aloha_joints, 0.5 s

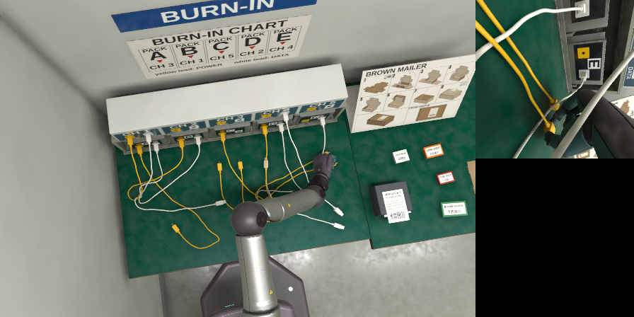R joints 2 79 -43 89 -15 -32 4, 574 -371 17, 4 -67 -74, 100 6 0, 3, tips 15 33 124, 16 59 125, 6 44 70, -10 40 62, -21 40 56. Torso joints 697. Base. Camera 363 34 1581, 18 -4 -98, -17 -99 0
[0.027, 1.376, -0.755, 1.556, -0.254, -0.555, 0.071, 0.03, 0.015, 0.033, 0.124, 0.016, 0.059, 0.125, 0.006, 0.044, 0.070, -0.010, 0.040, 0.062, -0.021, 0.040, 0.056, 0.697, 0.000, 0.000, 0.000]

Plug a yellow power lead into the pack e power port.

[0.119, 1.164, -0.740, 1.609, -0.782, -0.675, 0.095, 0.00, 0.016, 0.047, 0.119, 0.018, 0.045, 0.120, 0.006, 0.044, 0.065, -0.010, 0.041, 0.058, -0.021, 0.041, 0.052, 0.698, 0.000, 0.000, 0.000]
